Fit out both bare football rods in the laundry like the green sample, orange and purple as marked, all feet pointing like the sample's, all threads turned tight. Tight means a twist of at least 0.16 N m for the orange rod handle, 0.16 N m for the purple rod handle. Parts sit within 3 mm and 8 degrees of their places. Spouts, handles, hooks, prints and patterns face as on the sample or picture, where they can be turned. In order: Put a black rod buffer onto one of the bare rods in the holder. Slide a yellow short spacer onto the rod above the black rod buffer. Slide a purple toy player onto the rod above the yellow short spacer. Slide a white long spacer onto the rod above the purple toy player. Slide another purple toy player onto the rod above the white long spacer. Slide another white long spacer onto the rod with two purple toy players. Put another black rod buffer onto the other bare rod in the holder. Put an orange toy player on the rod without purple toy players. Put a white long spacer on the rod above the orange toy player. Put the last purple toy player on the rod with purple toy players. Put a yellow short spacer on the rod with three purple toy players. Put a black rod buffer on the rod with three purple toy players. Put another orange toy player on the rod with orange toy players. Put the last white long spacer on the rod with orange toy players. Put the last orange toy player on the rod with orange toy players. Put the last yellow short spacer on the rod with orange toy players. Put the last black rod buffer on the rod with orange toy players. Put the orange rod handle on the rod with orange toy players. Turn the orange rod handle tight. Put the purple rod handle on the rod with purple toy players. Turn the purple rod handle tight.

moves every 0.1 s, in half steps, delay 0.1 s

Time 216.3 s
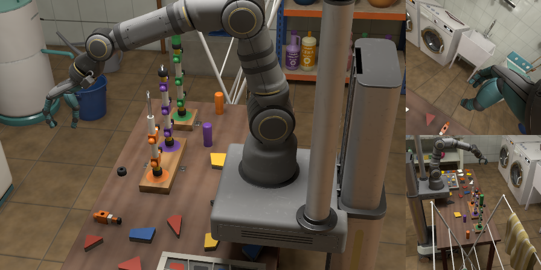C535 R409675521494597478404500527037t513515604i520564605m506565606e514612521

R481522533502546499500
R483530533502548499500
R484542528502548499500
R485550526502548499500
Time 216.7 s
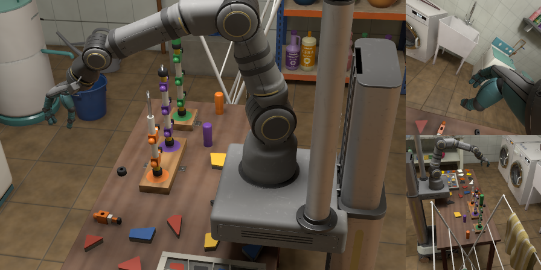C535 R406680526489598482415500553037t513515604i520564605m506565606e510613519

R485560520502546499500
R486566515500546500500
R490572509500546500500e455526458
R494578506501548502500e453530452
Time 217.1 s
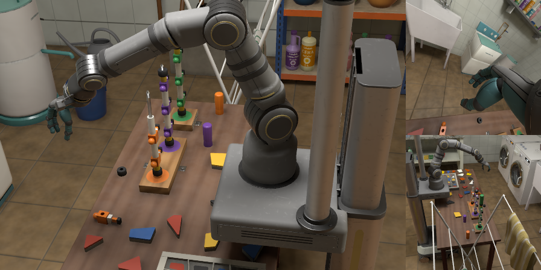C535 R404692529485598486434501575037t513515604i520564605m506565606e503616514

R496582501501548502500e452534448
R500586500501548502500e450540449
R506590498498546501500
R510594497500546500500
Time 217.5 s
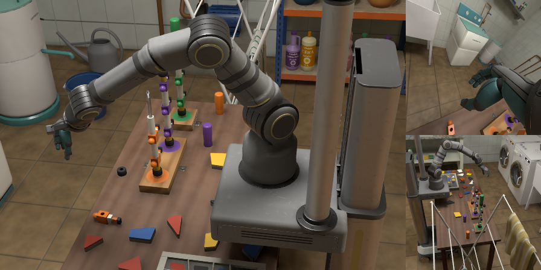C535 R403707529481598491458500591037t513515604i520564605m506565606e494623505

R515594495501546502500
R520594491501546502500
R529594493499546503500
R534594493499546503500
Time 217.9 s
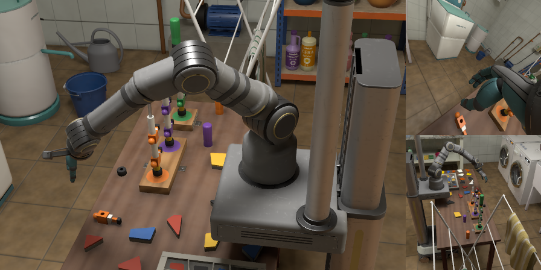C535 R406722528479598496481500598037t513515604i520564605m506565606e488630498

R542594495500546500500
R551592494500546500500
R557586494500546500500
R562578497500542500500
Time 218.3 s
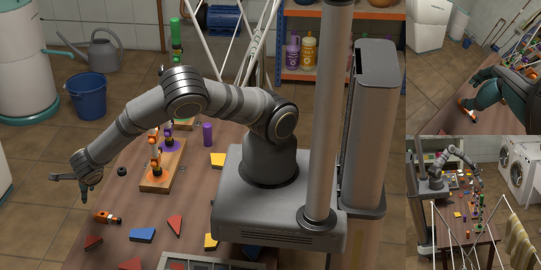C535 R415740527478597503513500599037t513515604i520564605m506565606e482643490

R554562499500534500500
R544544500500524500500
R526524502
hold
